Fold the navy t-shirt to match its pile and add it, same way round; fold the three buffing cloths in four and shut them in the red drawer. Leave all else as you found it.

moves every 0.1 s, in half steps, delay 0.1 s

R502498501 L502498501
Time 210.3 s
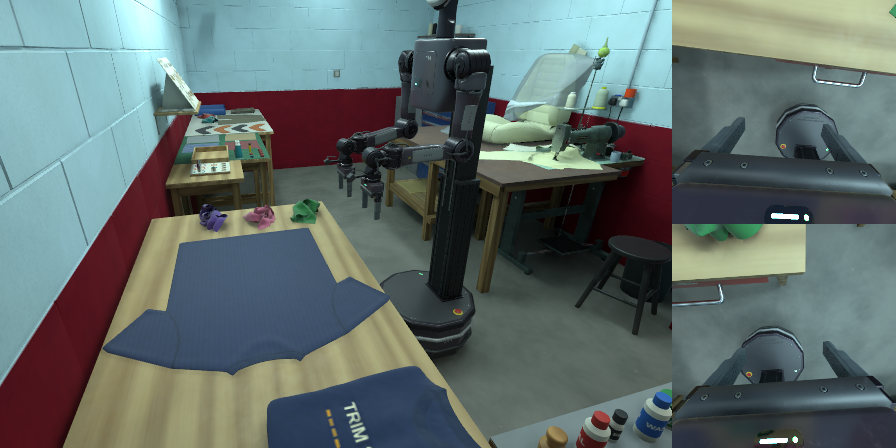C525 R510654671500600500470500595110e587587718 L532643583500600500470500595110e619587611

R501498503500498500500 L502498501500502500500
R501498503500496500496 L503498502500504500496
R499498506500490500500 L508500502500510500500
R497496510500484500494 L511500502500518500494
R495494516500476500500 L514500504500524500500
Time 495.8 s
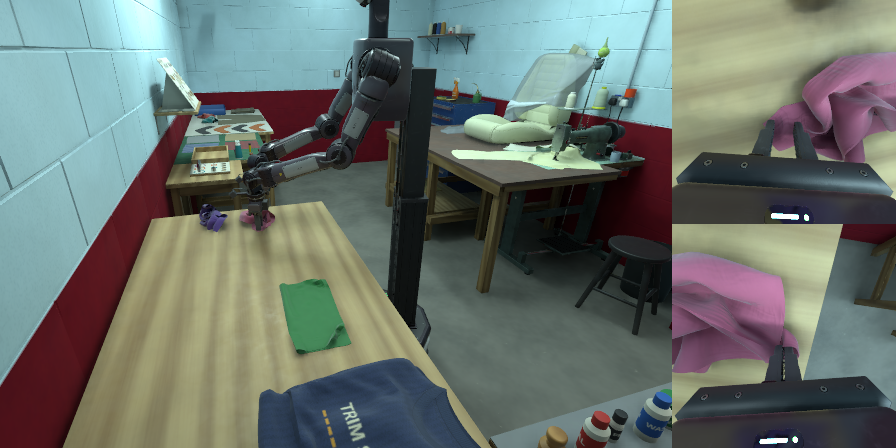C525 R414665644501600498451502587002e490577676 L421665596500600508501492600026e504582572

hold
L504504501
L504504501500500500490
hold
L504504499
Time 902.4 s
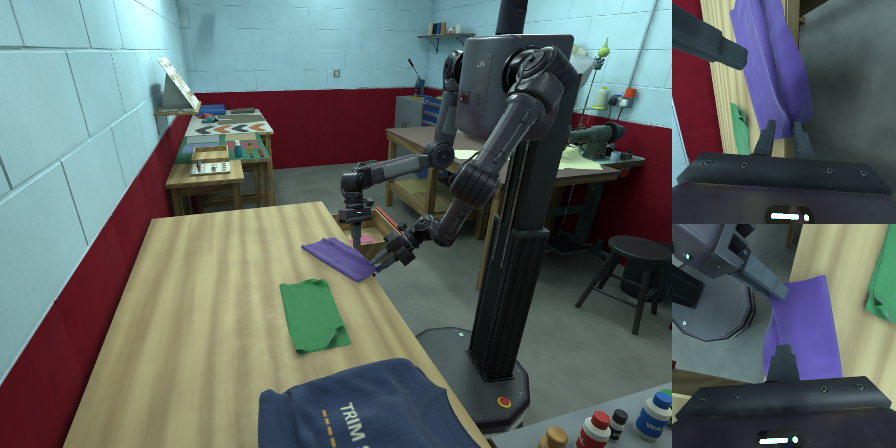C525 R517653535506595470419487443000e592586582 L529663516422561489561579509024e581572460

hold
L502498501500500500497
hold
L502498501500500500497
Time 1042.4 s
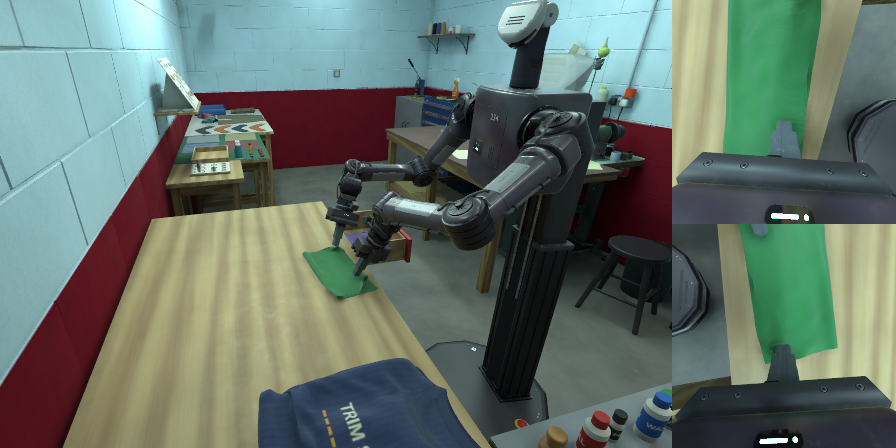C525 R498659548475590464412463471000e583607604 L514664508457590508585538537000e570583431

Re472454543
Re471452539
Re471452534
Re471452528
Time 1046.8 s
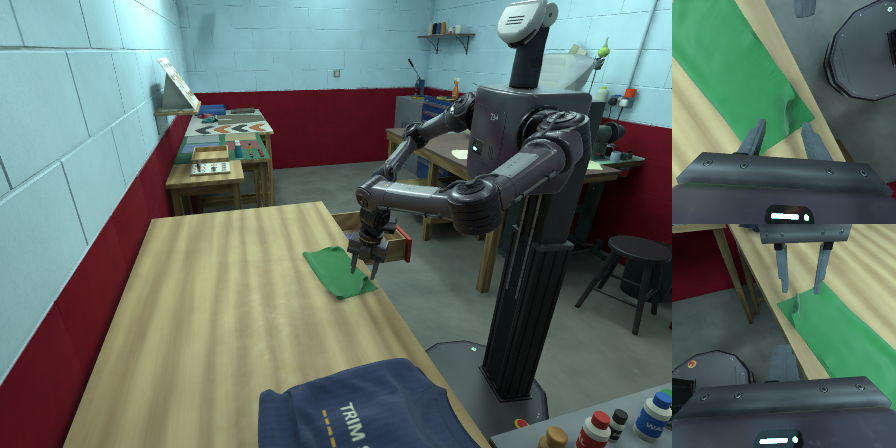C525 R532653522485567427401488509000e582579632 L519654491488598515594516469051e568570422

hold
L502502501497500497500
L498506506493500495500
L492510510492500493500
L491512514488500492500
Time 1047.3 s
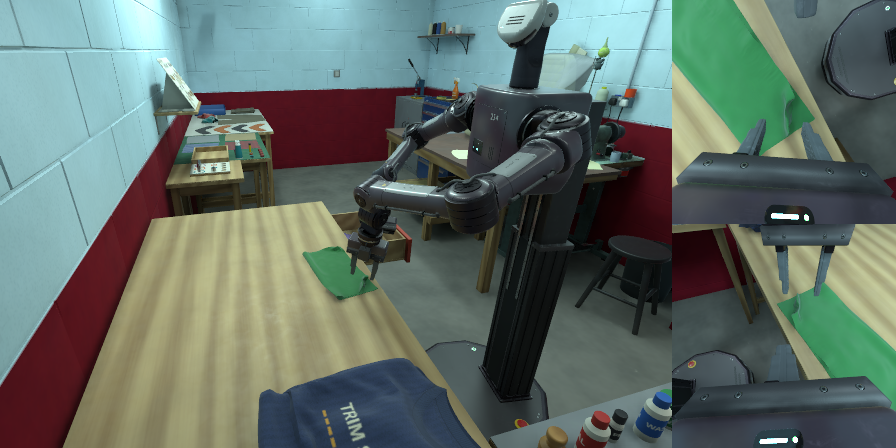C525 R532653522485567427401488509000e581579631 L518655492490599512594513468051e567570425

L490514516486500491500
L493514514486500491500e471492564
L495510509490498492500e475484553
L495504507493498495500e481484540
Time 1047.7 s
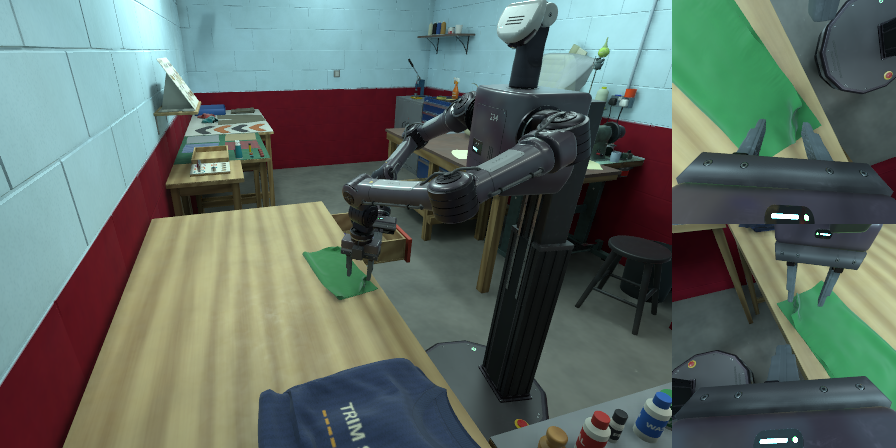C525 R532653522485567427401488509000e581579631 L516659495498600503595503468051e561569437

hold
hold
L501498496500500500500
hold
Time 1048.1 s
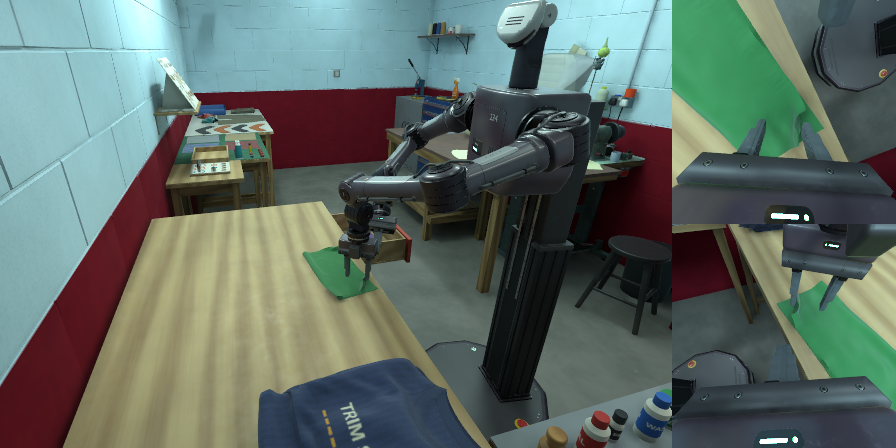C525 R532653522485567427401488509000e582579631 L515659496500600500595500468051e558567441

L503500499
hold
hold
hold
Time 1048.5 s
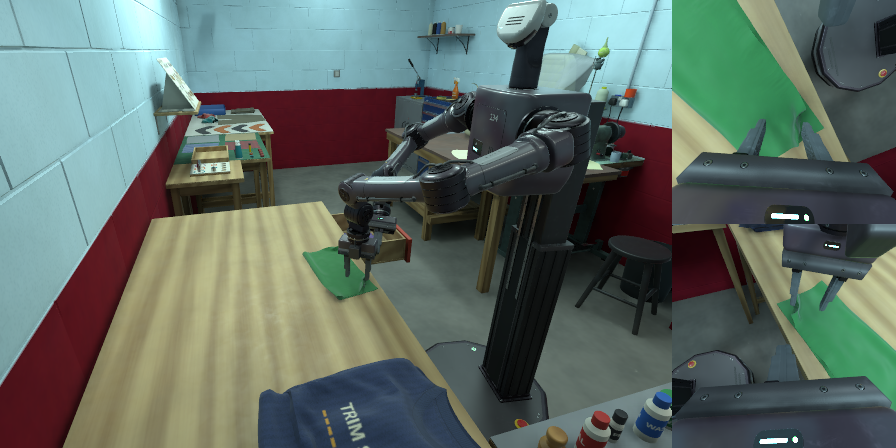C525 R532653522485567427401488509000e582579631 L515659496500600500595500468051e558567442

L503500497
hold
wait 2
L500498500
L499500504
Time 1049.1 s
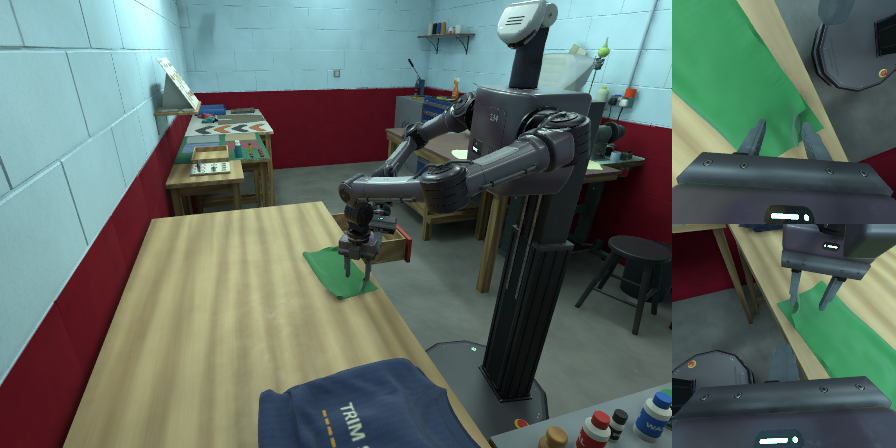C525 R532653522485567427401488509000e582579631 L515660496500600500595500468051e558568441

L496502505500502500500
L495506507
L494508504
L495508502501500498500
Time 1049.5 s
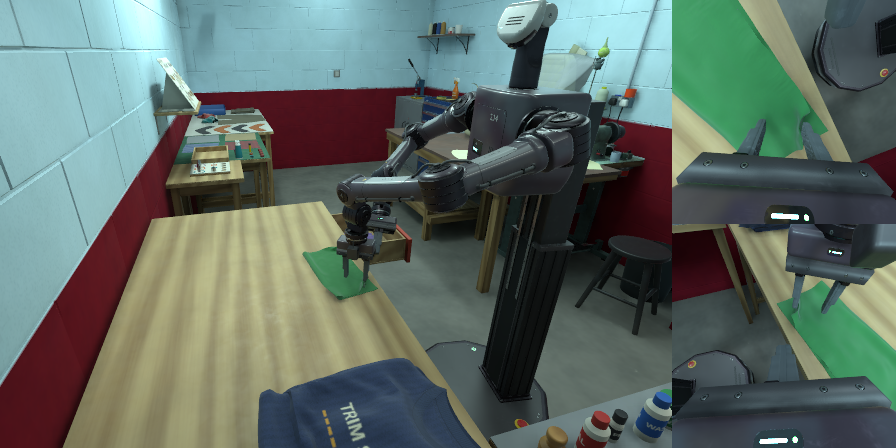C525 R532653522485567427401488509000e582579631 L514661498500600500595500467051e558568444

L496508501
L497510501
L500508500
L501504498499500497500
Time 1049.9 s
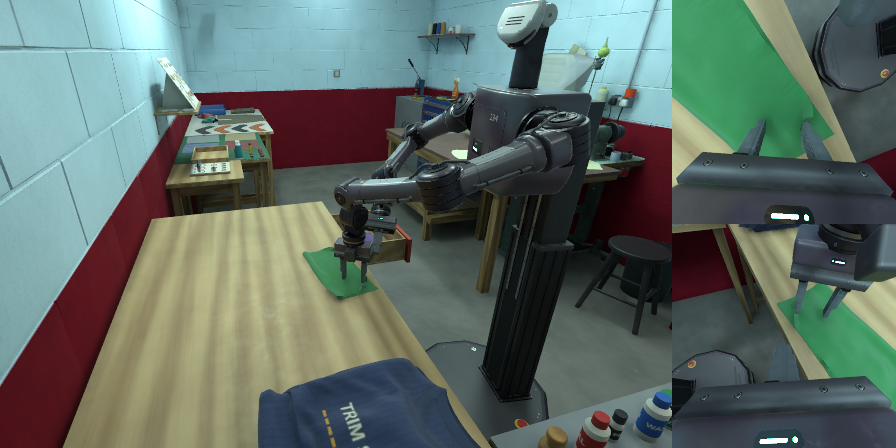C525 R532653522485567427401488509000e582579631 L512663498501600500595499467051e558569446

L501502498
hold
hold
hold
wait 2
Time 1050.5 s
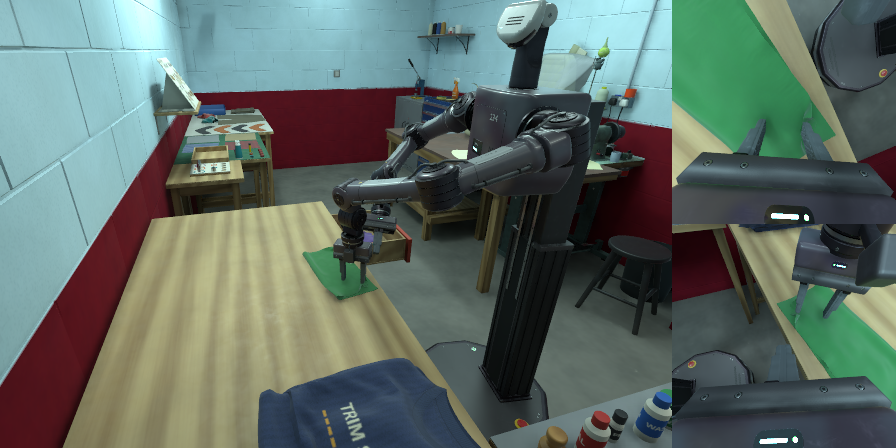C525 R532653522485567427401488509000e582579631 L512664498503600499594497467051e557569448

L503496499
hold
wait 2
L503500497
hold
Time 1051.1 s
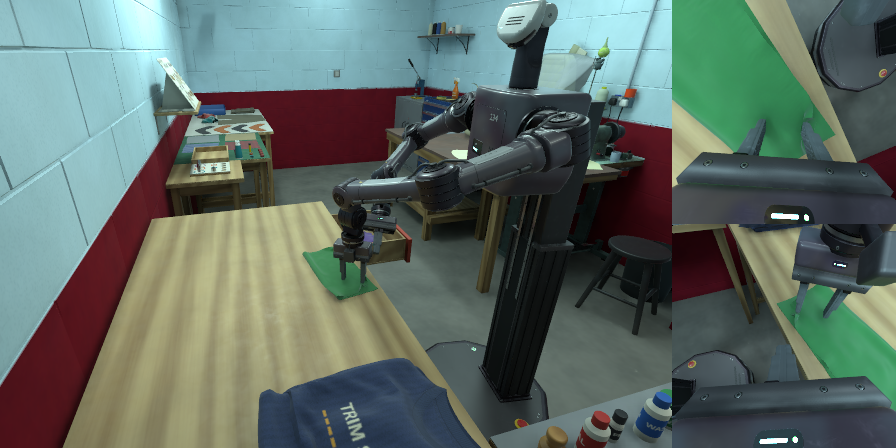C525 R532653522485567427401488509000e582579631 L512663498503600499595497467051e557569448

L503502499
L503502499
L504502499
L503502499
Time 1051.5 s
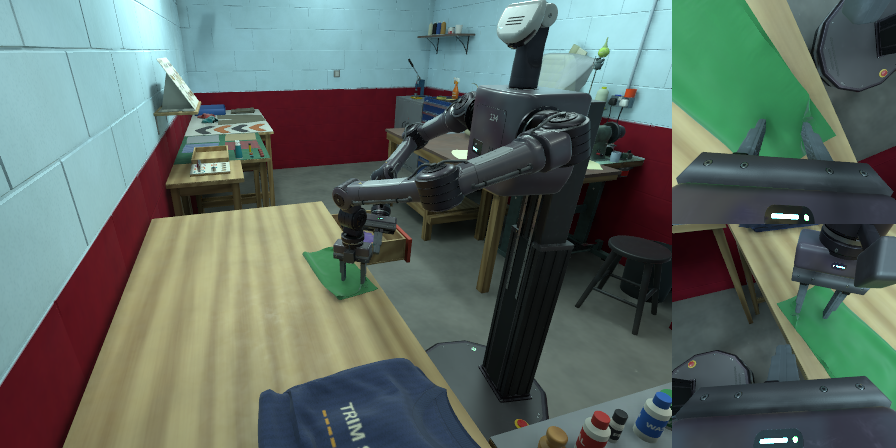C525 R532653522485567427401488509000e582579631 L512664498503600499594497467051e557569448

L503502499
L503502499
L503502499
L503502497500500500497
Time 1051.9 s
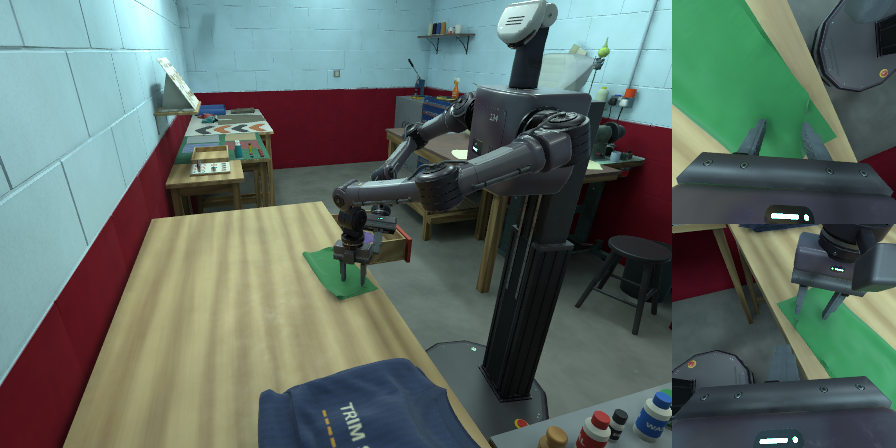C525 R532653522485567427401488509000e582579631 L512665498503600499594497467051e558569448

L503502497
hold
hold
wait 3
L503504497501500498508
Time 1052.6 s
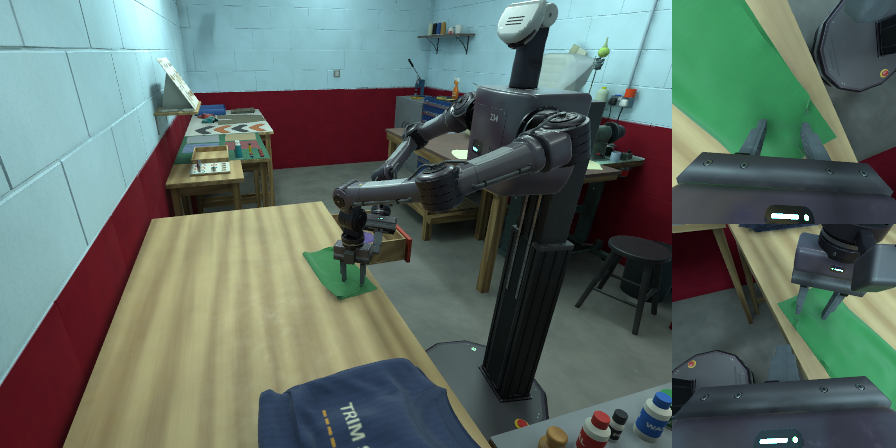C525 R532653522485567427401488509000e581579631 L512665498502600499594498467048e558570448

hold
hold
hold
L503504497498500499506
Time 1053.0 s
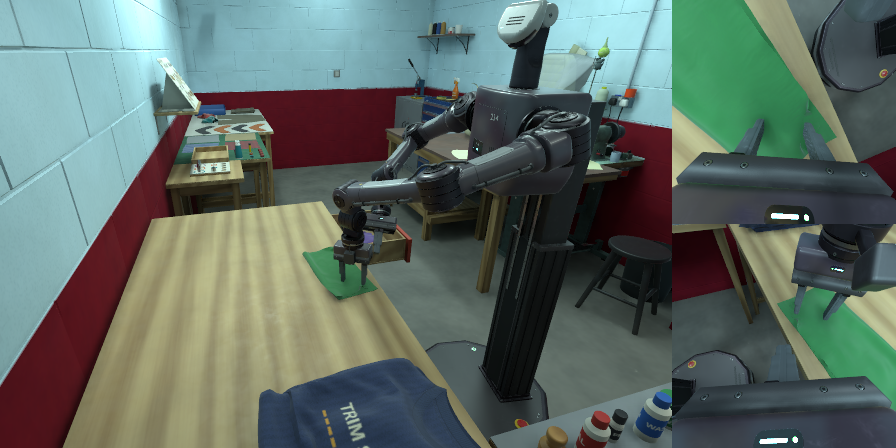C525 R532653522485567427401488509000e581579631 L512665498503600500594497467056e558570448

L506504496498502499500
L508504494500504500505
L508504494500504500500
L508504494500504500506
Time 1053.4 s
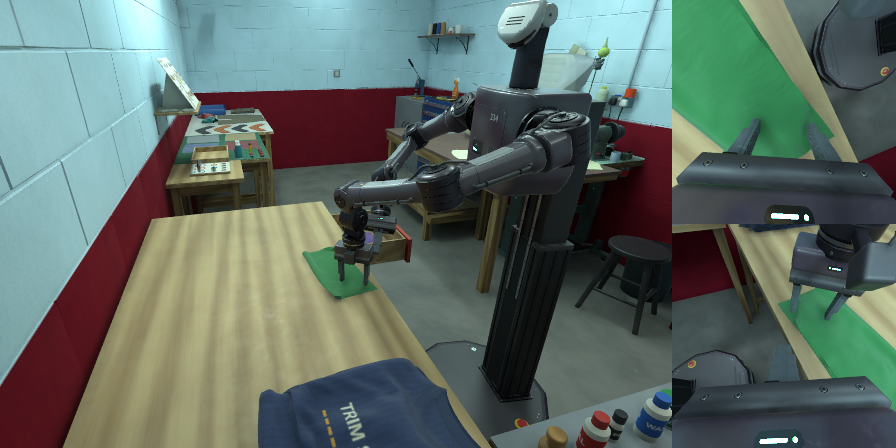C525 R532653522485567427401488509000e581579631 L513665498502600499594498466067e558570447

L511504493500504500500
L511504493500506500506
L512504491
L511504493501504498505
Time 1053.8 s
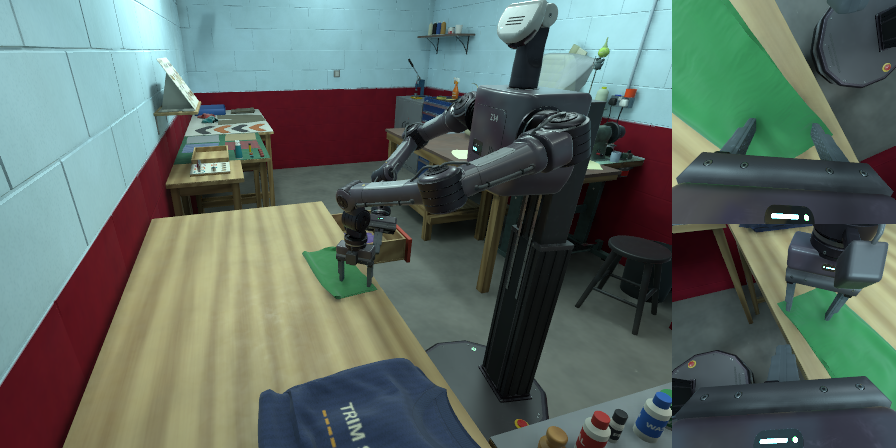C525 R532653522485567427401488509000e581579631 L514665497501600500593499462079e558570445

L511504493500506500500
L509506493500506500500
L509504493500504500500
L510504491500504500500
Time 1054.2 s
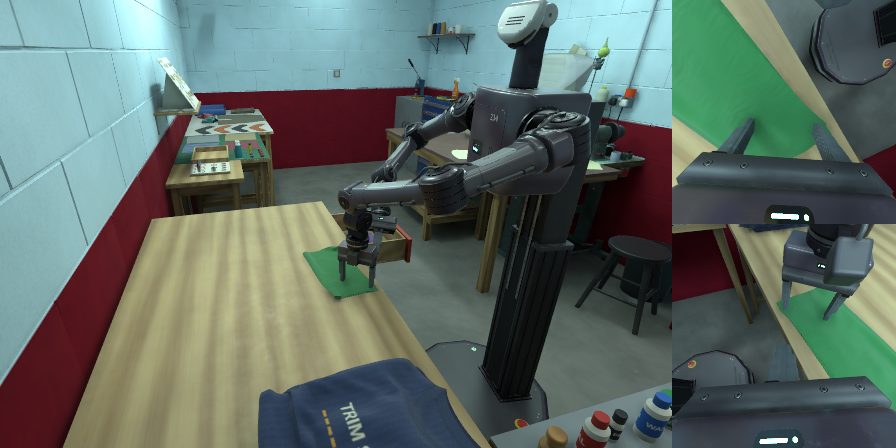C525 R532653522485567427401488509000e581579631 L515665496501600500591499459083e558569444

hold
hold
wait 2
L505500498
L505492498
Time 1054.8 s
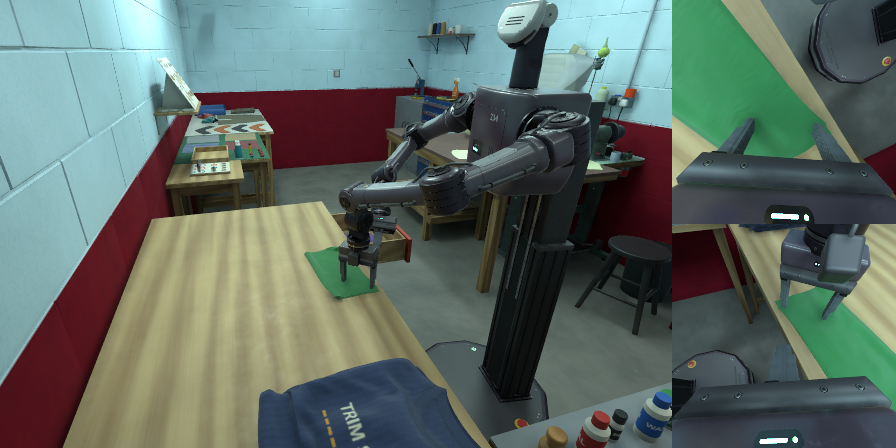C525 R532653522485567427401488509000e581579631 L516665496501600500591499458083e559569443

L503486497500500500490
L501482498502498501460
L501484498502496501460
L499490496500488500460
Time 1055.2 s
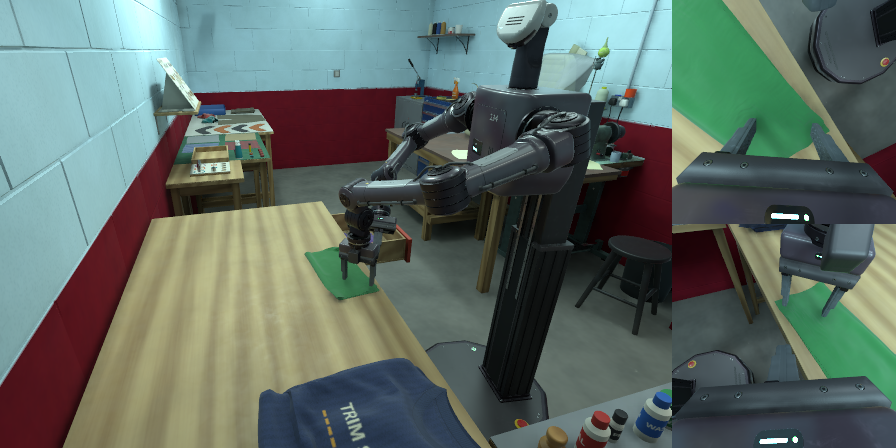C525 R532653522485567427401488509000e581579631 L516662495501600500591499459071e559568442

L498494493500478500472
L497496490499474502500
L494496487499474502500
L492498487500474500500
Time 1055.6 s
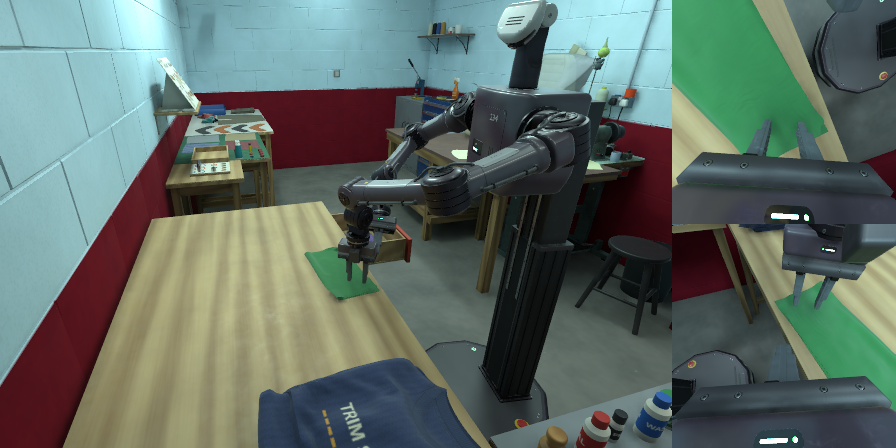C525 R532653522485567427401488509000e582579631 L515661494500600500597500474036e559569440

L491498484500474500500
L491498484500474500500
L489498483500474500500e497492501
L491498484500474500500e495484502
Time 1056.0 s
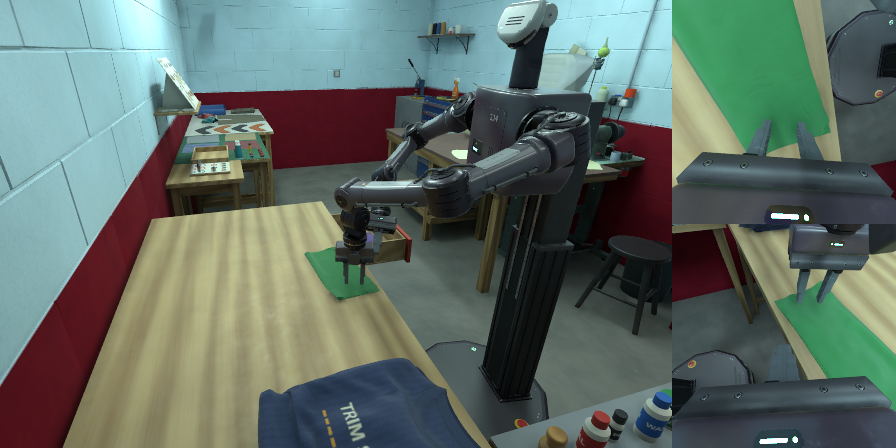C525 R532653522485567427401488509000e582579632 L512661491500600500600500494036e560569440

R503498499 L492498487499474502500e497490501
L494502487499472502500
L495504485500470500500
L495506485500470500500
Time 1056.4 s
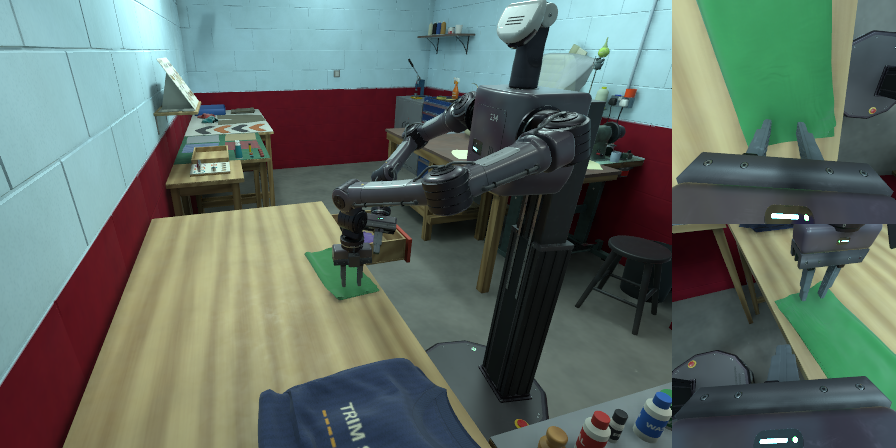C525 R532653522485567427401488509000e582579632 L510661488500600500599500515036e559568439

L496508488500472500500
L497506490500476500500
L498504493500482500500
L500504494500488500500
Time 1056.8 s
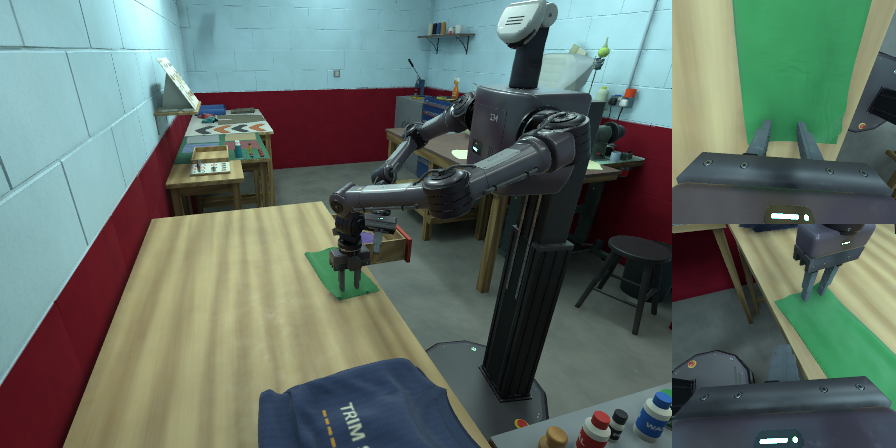C525 R532653522485567427401488509000e582579632 L508663486500600500594500534036e560569439

L501502496502492501500
hold
hold
hold
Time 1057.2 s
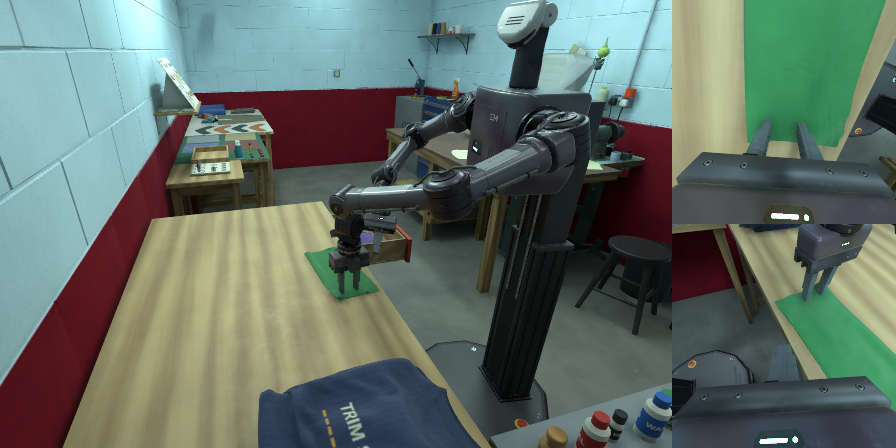C525 R532653522485567427401488509000e582579632 L508664485500600500592500539036e560570439

hold
hold
L502498501
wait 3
L503500499
L503502499
L503504499
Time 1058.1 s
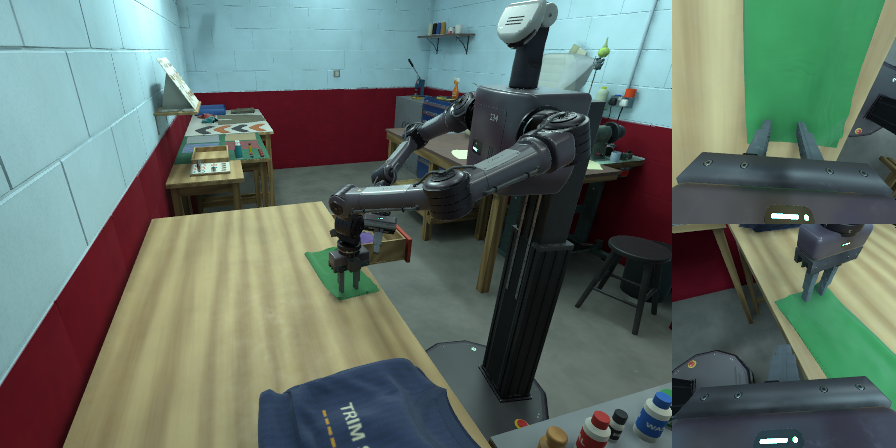C525 R532653522485567427401488509000e582579632 L508664486500600500592500539036e560570439

hold
L503502497
L503504497
L503504499
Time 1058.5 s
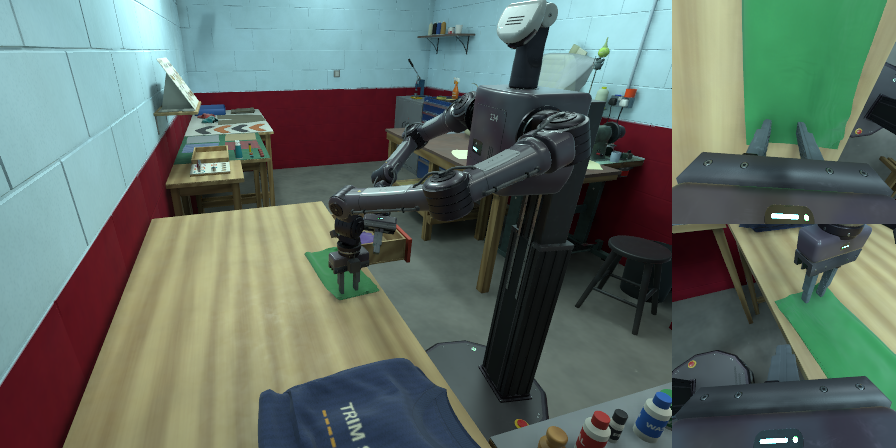C525 R532653522485567427401488509000e582579632 L508665486500600500592500539036e560571440

L503504499
L503506499
L503498499
hold
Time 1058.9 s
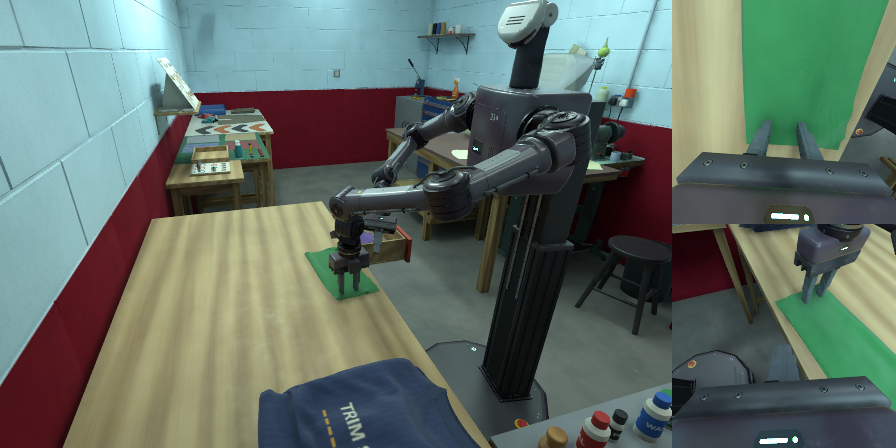C525 R532653522485567427401488509000e582579631 L508665486500600500592500539036e560571440

hold
hold
hold
hold
L503502499
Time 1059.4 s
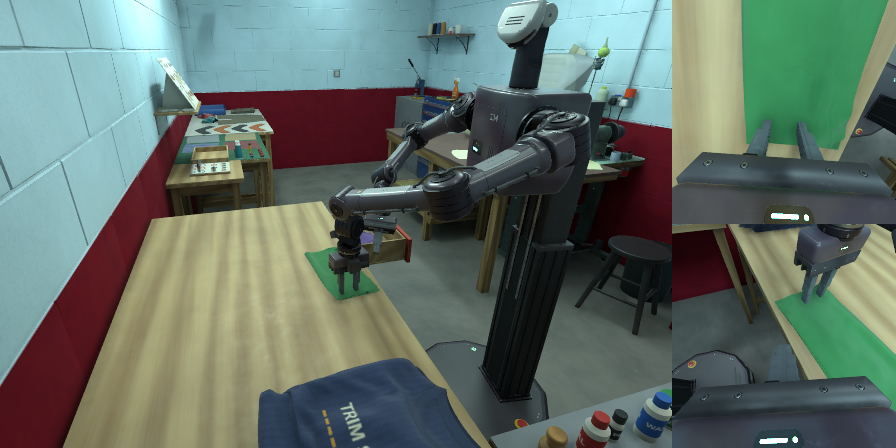C525 R532653522485567427401488509000e582579632 L508665486500600500592500539036e560571440

L503504499
L506502500500498500500
L508502501
L512502502500496500500
L518502504500494500500
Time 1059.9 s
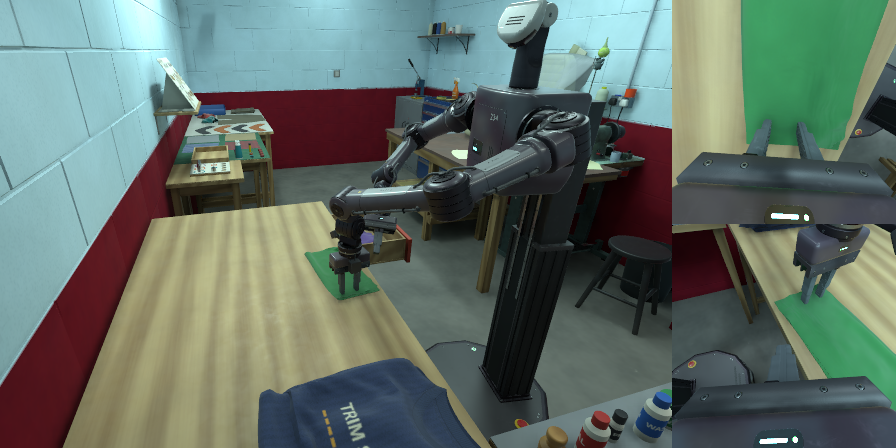C525 R532653522485567427401488509000e582579631 L508665486500600500592500540036e560571440

L523502506500492500500
L525502507500490500500
L527502508500490500500
L527502508500490500500
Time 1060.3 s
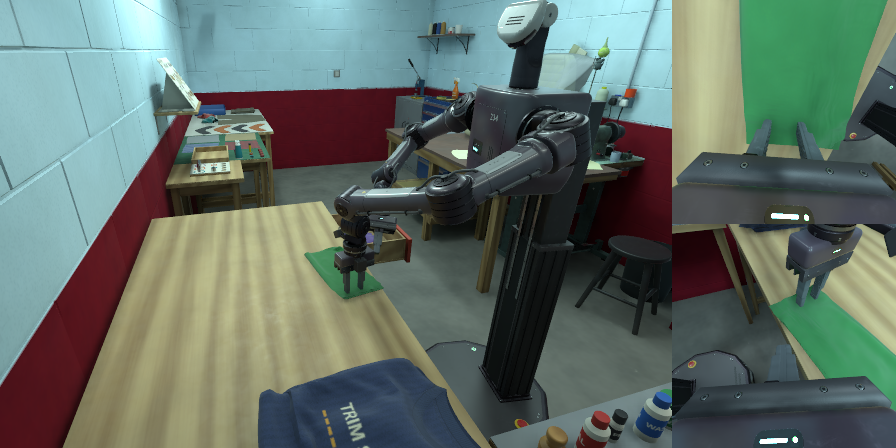C525 R532653522485567427401488509000e582579632 L512665488499600500589501546036e561572438

L527502508501490498500
L527502508501490498500e501498498
L525502507500490500500e499494497
L525502507500490500500e499496497
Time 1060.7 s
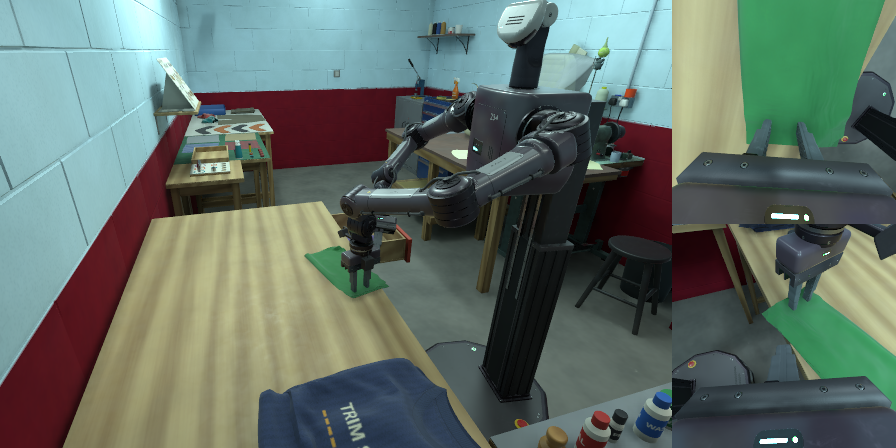C525 R532653522485567427401488509000e582579631 L517665490500600500585500552036e562573436

L523502506500492500500
L518502504500494500500
L514502503501494498500
L513502500
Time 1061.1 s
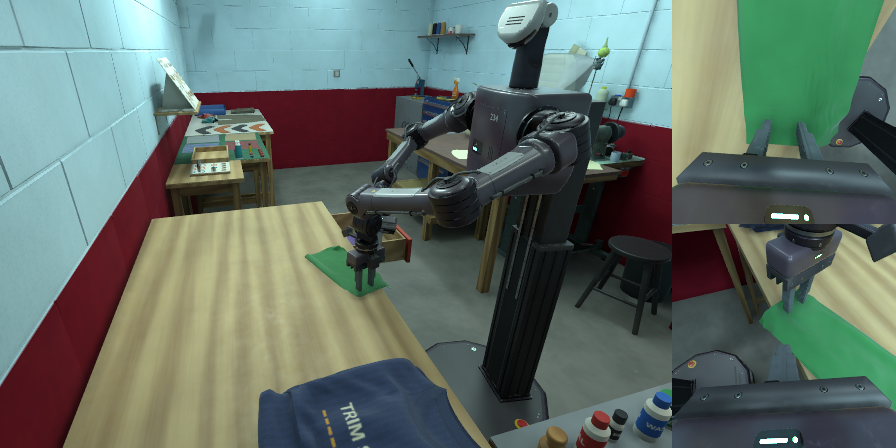C525 R532653522485567427401488509000e582579632 L521665491500600500582500557036e562572435

L509502499500498500500
hold
hold
hold
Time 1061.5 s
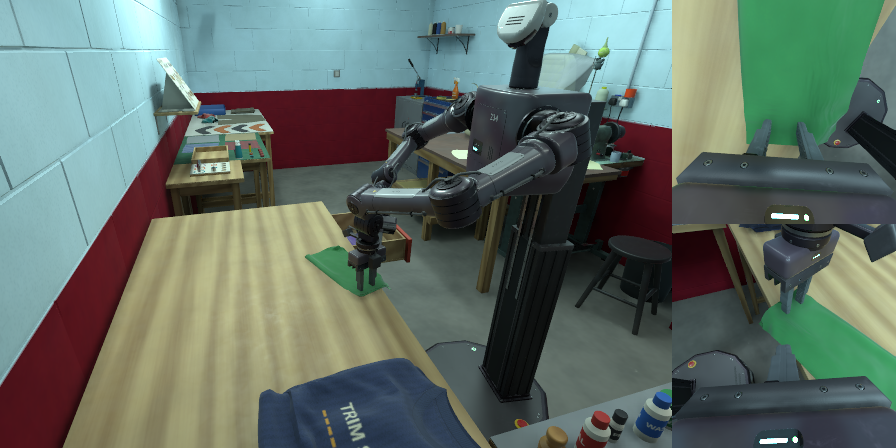C525 R532653522485567427401488509000e582579632 L521665491500600500581500559036e563573435

hold
hold
hold
R503498499500500500510
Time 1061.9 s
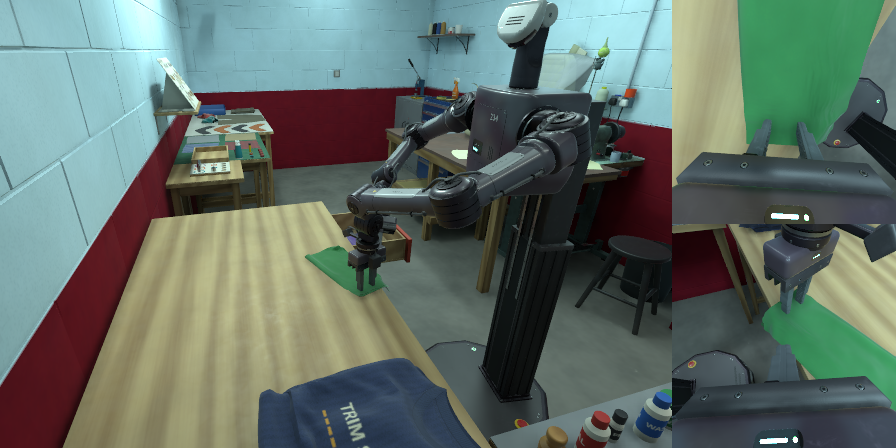C525 R532653522485567427401488509000e582579632 L521665491500600500581500559036e563573435

R504494499503500503506 L504496499
R507490498505500504510 L504488499e493484502
R511484500510498508500 L503474499e487466500
R515480499515496512518 L501460498e489460496
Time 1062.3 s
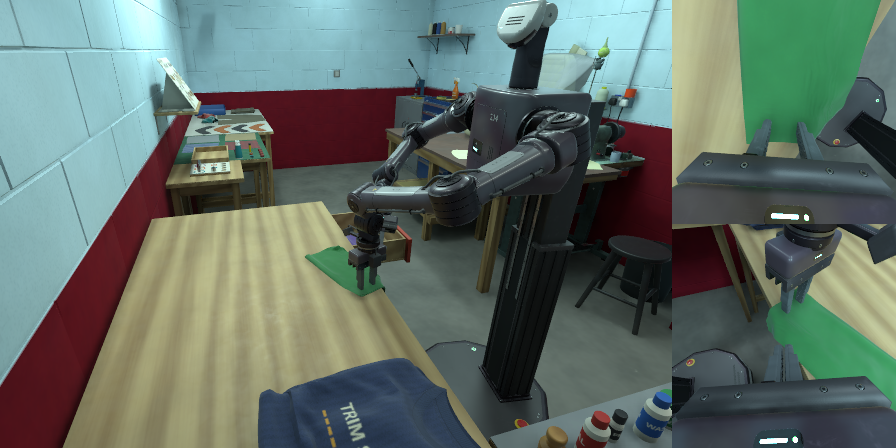C525 R533652522484568429401485508009e582578632 L522663491500600500581500558036e562571435

R522476497522496516500 L503456497502500501500e493462489
R525474496525496520512 L504458495505502504500e496460482
R525476494526496522500 L508466488512502508500e514474454
R524480494526496522513 L516472480517502511500e533490431
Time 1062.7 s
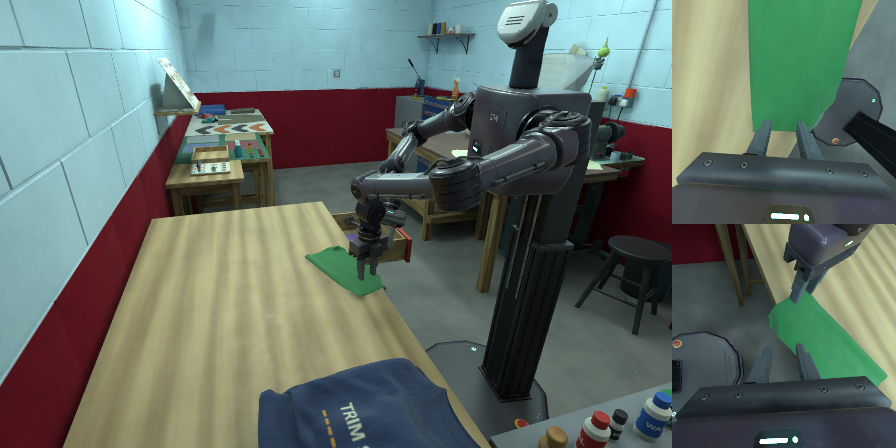C525 R537647522476576440404472502033e581576633 L522654491497600503582500558036e561562431

R523484489529496521500 L524476468521504512500e549494418
R519488488529496521512 L532478458521504514500
R515492486528496523500 L537480451521502514500
R514496486526496522509 L540482448519502513497
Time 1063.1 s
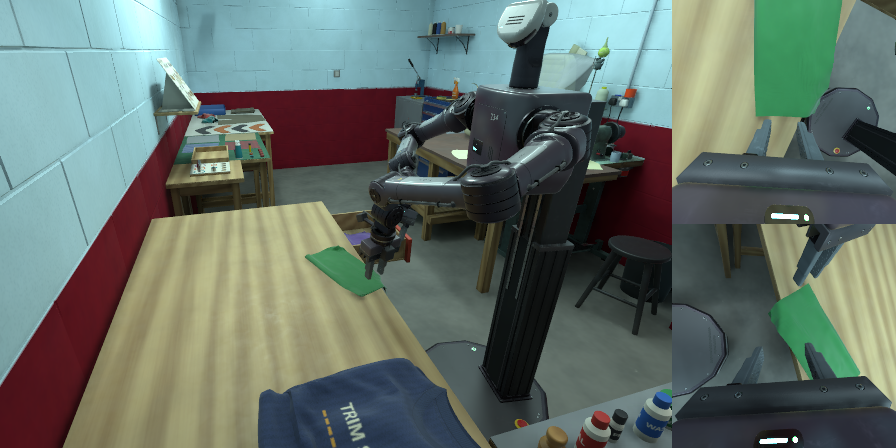C525 R541644520465583456410457491058e577579629 L527649483488598518583500556036e571560414

R510496484524500521500 L542484449519504513500
R506498483522506523506 L544490450519504511500
R503502480515514524500 L539494457521502512500
R504510478508522524506 L538494465521502514500
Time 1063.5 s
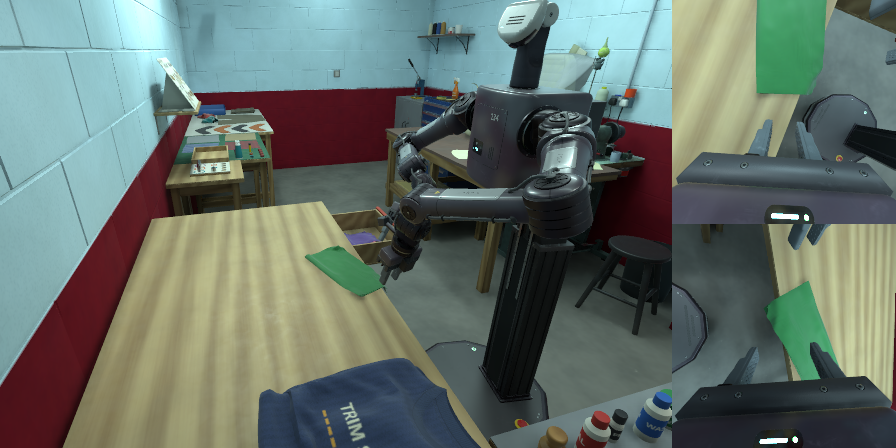C525 R543643516450582471418444484073e571586618 L536647472480593532584500554033e592559396

R504518478506526524500 L536496470521502514500
R504524478506526524505 L535498474521500512500
R502530475506524525500 L534500476519498511500
R503534474506524525506 L537500479519498513500
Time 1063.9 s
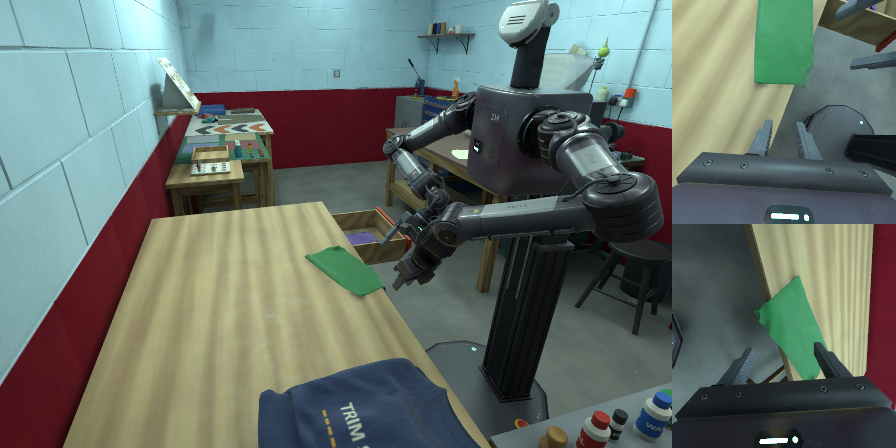C525 R543648511432572486428431496084e559586604 L544646465471584546584500554033e612556388

R504540472506524524500 L538502482521498514500
R506546470506524524505 L540502484521498514500
R505550468506524524500 L540504484519498513500
R505552468505522523503 L537506486519498513497
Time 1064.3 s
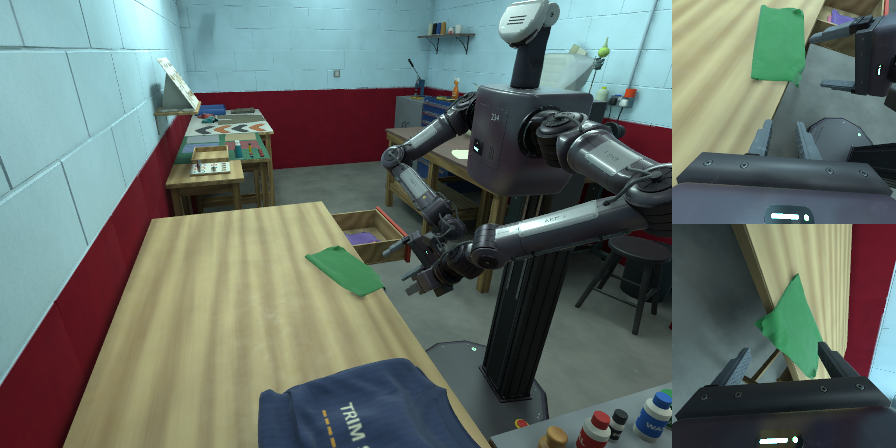C525 R544657504418557503443418504095e555591580 L552647461462573557584500555033e627552386

R502546471504520518500 L531506490516498510500
R500538477503516514500 L525506494512498508500
R500526487503510510500 L518504498509500505500
R502514494500506506500 L511502500505500504500
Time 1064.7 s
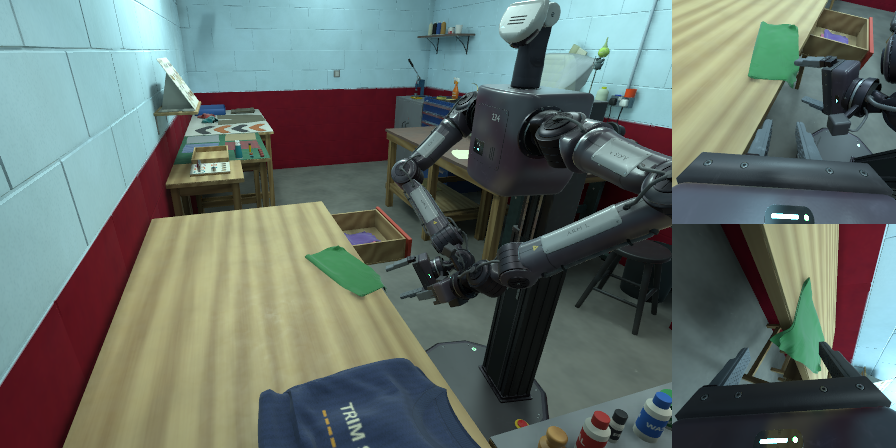C525 R544667497413545517455411508098e561598562 L558648458457563564583500556030e634550386

R503506499 L506502502
R502502501500500500500
hold
hold
L502498501
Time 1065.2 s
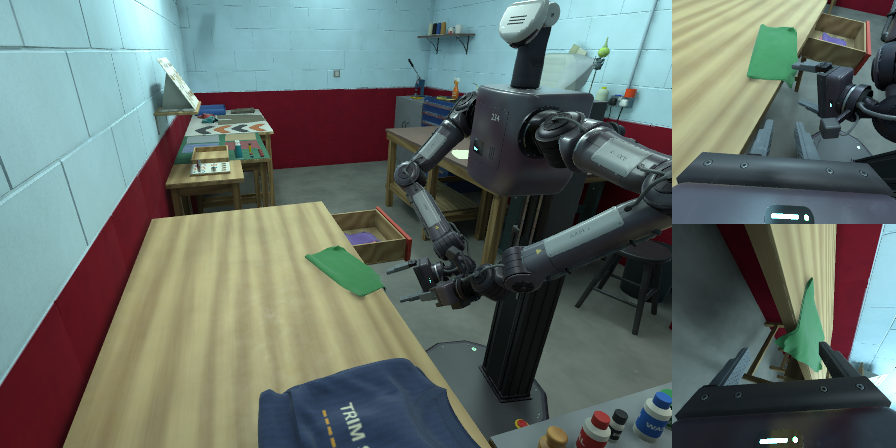C525 R544668496412544519457410509098e563599558 L559649458456562565583500556030e634549386

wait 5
R501500504 L501498504
hold
hold
L501500503
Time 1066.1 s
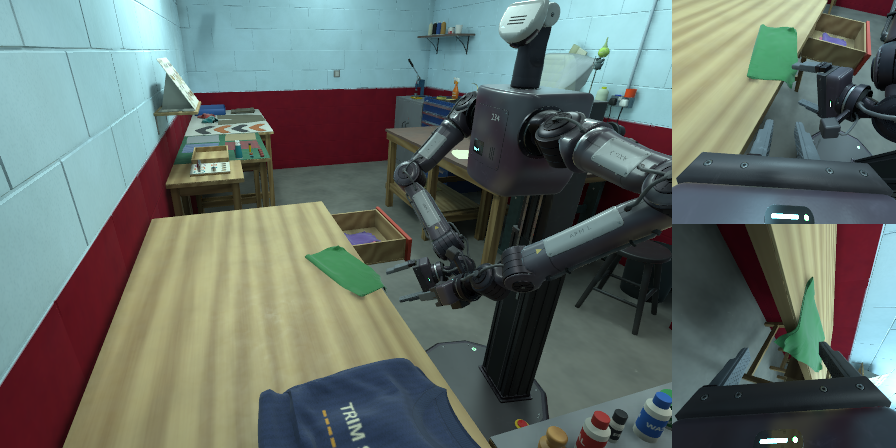C525 R544668497412544519457410509098e563599559 L559649458456562565583500556030e634549386

hold
R499498502
R494498504 L501498503
R485498505
R474500508
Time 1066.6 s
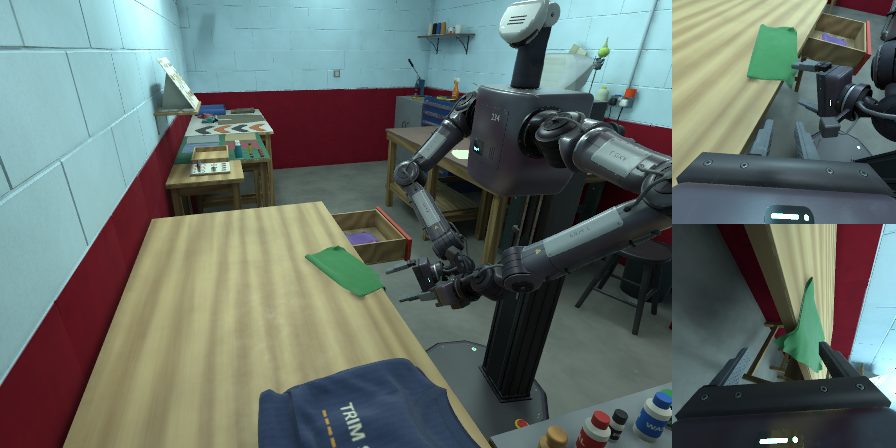C525 R543668497412544519457410509098e563599559 L559649458456562565583500556030e634550386

R462500510
R457498512
R457498514
R457500512
